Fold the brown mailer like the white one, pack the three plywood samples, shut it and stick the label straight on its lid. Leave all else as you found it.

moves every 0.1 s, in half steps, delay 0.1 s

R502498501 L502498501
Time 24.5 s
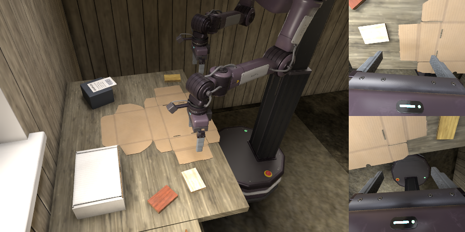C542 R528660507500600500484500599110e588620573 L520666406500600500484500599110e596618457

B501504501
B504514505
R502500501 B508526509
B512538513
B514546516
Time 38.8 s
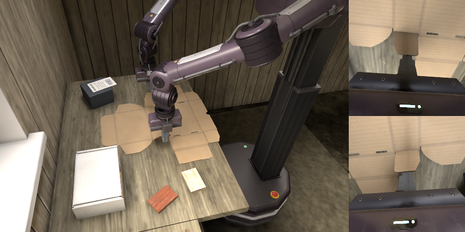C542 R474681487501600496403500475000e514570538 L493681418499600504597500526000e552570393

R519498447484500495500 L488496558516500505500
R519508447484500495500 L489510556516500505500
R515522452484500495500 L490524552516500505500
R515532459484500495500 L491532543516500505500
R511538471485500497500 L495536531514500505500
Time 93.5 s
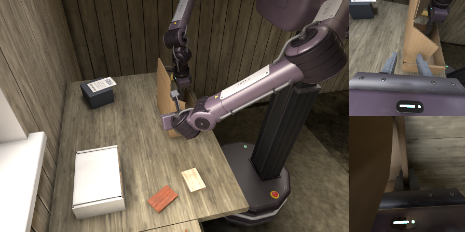C542 R509686487500600500472500596009e521582552 L499659428478555581596496528044e573564369

L485500534
L483498530
L480498528
L480500528
L487500518
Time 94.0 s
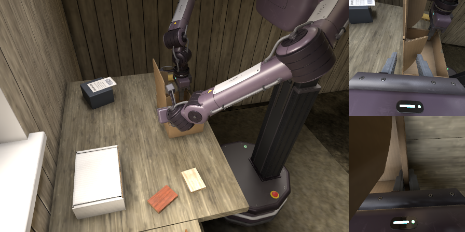C542 R509686487500600500472500596009e521582552 L495659436478555581596496528044e570566372

L494500508
hold
hold
L500500503500500500464
hold
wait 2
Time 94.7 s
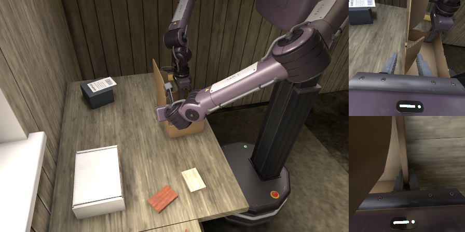C542 R509686487500600500472500596009e521582552 L494659438479554581596496528044e568566373

hold
hold
hold
R503514502
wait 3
L499498502
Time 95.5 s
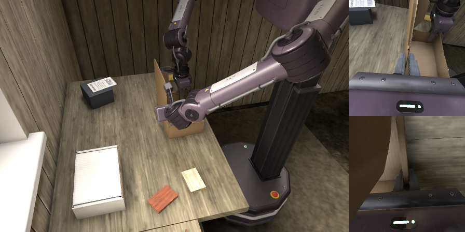C542 R509686487500600500472500596009e521582552 L494659438479554581596496528007e568566373

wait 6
L500500503500500500537
hold
hold
hold
hold
hold
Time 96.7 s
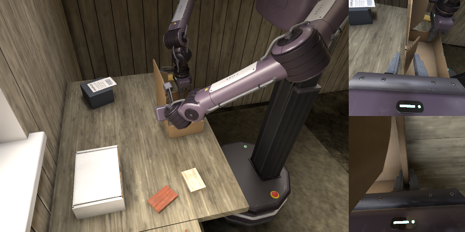C542 R509686487500600500472500596009e521582552 L494659438479554581596496528037e568566373

hold
hold
L504498491
L514498473
L524500453500498500500
L529500439
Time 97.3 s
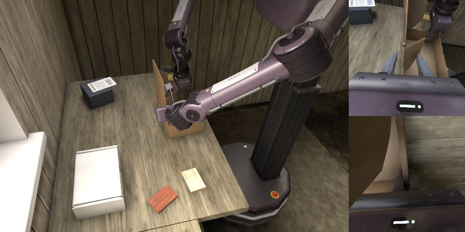C542 R509686487500600500472500596009e521582552 L495659435479554581596496528044e569566372

L535498431496500499500
L541498423488502496500e521462478
L541498426474502491500e518452478
L534496436458502487500e513448482
L524496456459502488500e505462489
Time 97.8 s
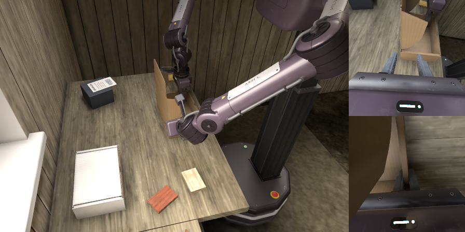C542 R509686487500600500472500596009e521582552 L505659416480563575596496529044e577558365

hold
L502500497
L500500503498500499500
hold
L500498503
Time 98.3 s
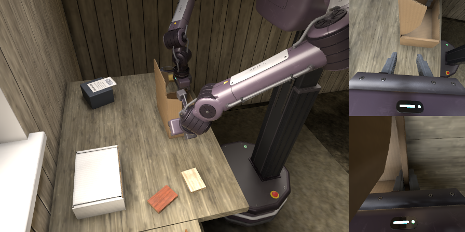C542 R509686487500600500472500596009e521582552 L508658410485576563596496529044e579553363

R503510502500500500540 L507492480485500497527
R503504502500500500540 L522480442463498490500e514468491
R503500502498500499540 L531470416446496486500e518464488
R503500502498500499540 L537466408440494484500e512464494
R503496502500500500540 L538464407440494484500e504472498
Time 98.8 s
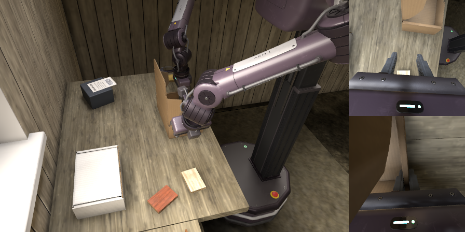C542 R509686487500600500472500596009e521582552 L512655399489590542595497531051e582547361

R503490502500500500540e494492498 L538466407440496481500
R502464501499500502539e491480506 L528472427453496486500
R503426502e488468516 L513486468476498492500
R506408519e489462532
R506416544e496460549
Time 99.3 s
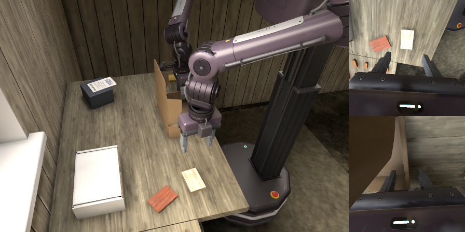C542 R510678487500600500472500596051e519578555 L519648379499600500593500535071e582540361

R500430569501502498500 L503498502
R491444587501506498500
R482456596500508500500
R475462596500512500500
R472464596500514500500
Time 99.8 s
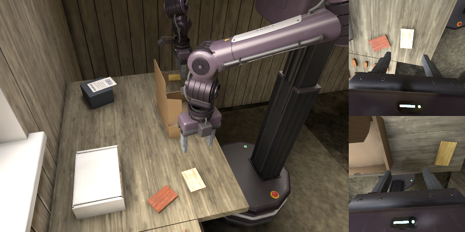C542 R508660505500600500476500597072e523568574 L519648379500600500594500535071e581540362

R472464596501512498500
R472462593501512498500
R473460592500512500500
R480470572500510500500e529470536
R491486536
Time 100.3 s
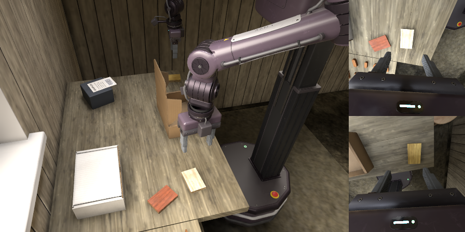C542 R500650531500600500488500599072e535559592 L519648379500600500594500535071e581540362

hold
R501500498
L501500498
R503502500 L503502500
R504512501e497516498 L503512502e496518502
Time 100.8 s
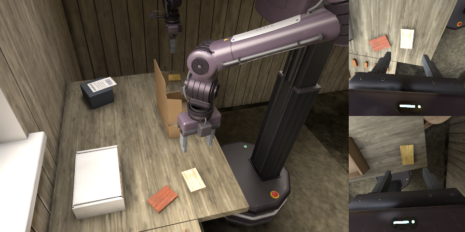C542 R498648536500600500490500599072e536556595 L519648379500600500593500535071e581540362

R504526501e497530498 L503526502e496534502
R502540501e497542498 L503538500e496544502
R500548500e496548495 L501548498e493548503
R503552500e496548495 L503552500e492548504
R503544500e496542495 L502544501e492542504
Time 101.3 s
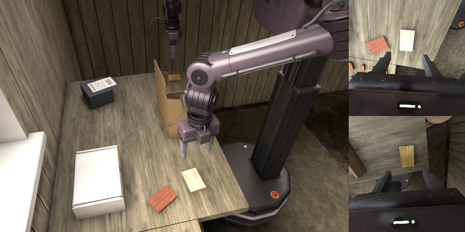C542 R499657536500600500490500599072e536565594 L519656379500600500594500535071e581549362

R502536501e497538498 L502536501e493538503
R502534501e497538498 L502534501e496538502
R502536501e497540498 L503536500e496540502
R503538500e497542498 L503540500e496542502
R503542500e497544498 L502542501e495544504
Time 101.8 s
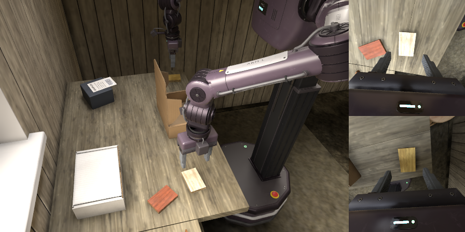C542 R499668536500600500490500599072e536576594 L519668379500600500594500535071e581560362

R503544500e497546498 L502542501e495546504
R502540501e497544498 L502540501e496544502
R502530501e498542499 L503530500e499540502
R502516501e498528499 L503516500e496526502
hold
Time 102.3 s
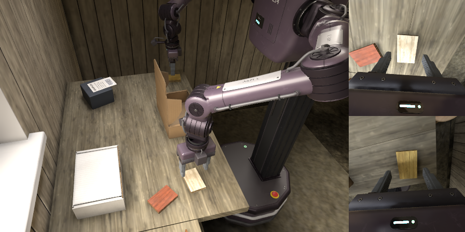C542 R499679536500600500490500599072e536587594 L519679379500600500594500535071e581572362

hold
hold
hold
hold
R503500500 L504526501
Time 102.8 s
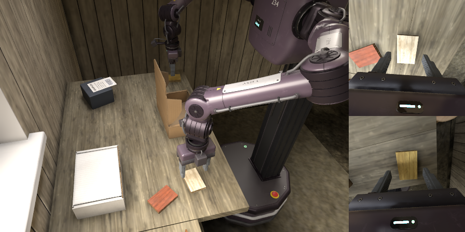C542 R499680536500600500490500599072e536588595 L519680379500600500594500535071e581573362

L506552499502498501500
L506558499
L503544500
L503524500
hold
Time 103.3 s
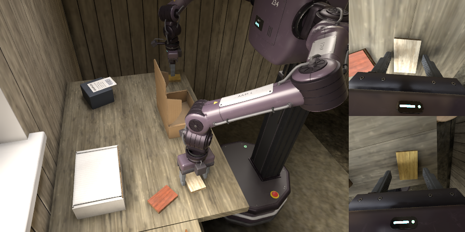C542 R499680536500600500490500599072e536588594 L519691379500600500593500536071e579578363

hold
hold
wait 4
L503498500500500500477
hold
hold
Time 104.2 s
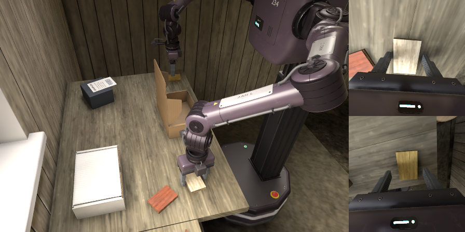C542 R499680536500600500490500599072e536588594 L519691379500600500593500536071e579578363

hold
hold
hold
L502480504
L506448509498500499492
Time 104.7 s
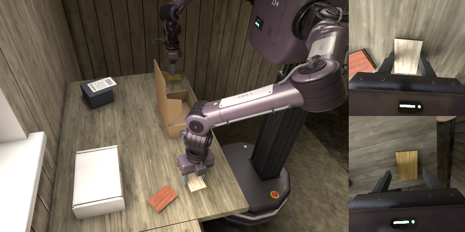C542 R499680536500600500490500599072e536588594 L520691379500600500593500536054e579578363

L516426526e519468491
L532420551500502500500e524462490
L543428573
L543442588500502500500
L538462597501504498500
